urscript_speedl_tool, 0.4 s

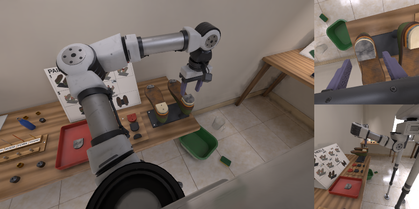R 146 376 399, -1 100 -1, -94 -1 -35, 64. Base. Camera 608, 0 76 65, 100 0 0

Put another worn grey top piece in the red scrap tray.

speedl(in_tool([0.002, -0.010, 0.012, 0.00, -0.01, 0.00]), a=5)
rq_move(106)
set_base([0.000, 0.000, 0.000])
